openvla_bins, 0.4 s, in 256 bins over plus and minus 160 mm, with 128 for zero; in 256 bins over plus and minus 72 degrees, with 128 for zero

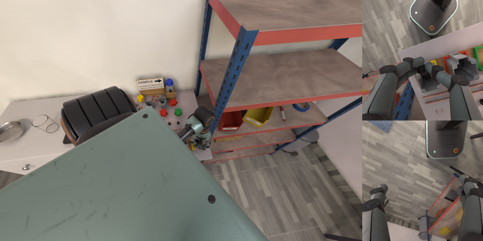R 262 533 485, 1 54 84, -63 -65 42, 126, tips 0 -75 146, 12 74 147, -12 74 147. L 102 141 725, 2 68 74, -97 -16 18, 6, tips 0 12 145, 12 -5 143, -12 -16 148. Base. Head 51 57. Camera 795, 0 -54 -84

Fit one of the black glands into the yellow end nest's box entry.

128 128 128 128 128 128 255 128 128 128 128 128 128 128 128 128 130 157 153 128 127 126 0 128 130 129 128 127 129 128 128 128 128 128 128 128 128
